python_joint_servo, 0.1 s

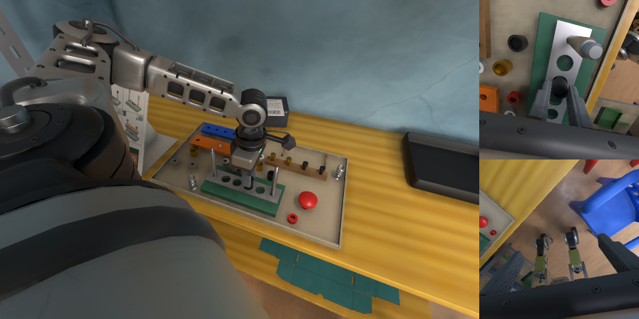R joints 115 31 -91 103 -67 96 -107, 393 -91 332, 0 0 -100, 0 -100 0, 110. L joints 90 80 -113 118 79 -70 -19, 336 353 71, 0 -1 -100, -86 -51 0, 24. Torso joints 417. Base. Head 53 45. Camera 89 65 513, 43 57 -70, 80 -60 0
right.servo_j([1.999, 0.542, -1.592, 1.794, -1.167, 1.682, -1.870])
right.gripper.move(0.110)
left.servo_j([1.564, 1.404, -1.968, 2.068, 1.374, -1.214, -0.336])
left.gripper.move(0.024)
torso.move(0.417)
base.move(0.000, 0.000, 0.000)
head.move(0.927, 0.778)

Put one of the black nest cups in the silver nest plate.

left.servo_j([1.556, 1.400, -1.970, 2.064, 1.369, -1.205, -0.334])
left.gripper.move(0.015)
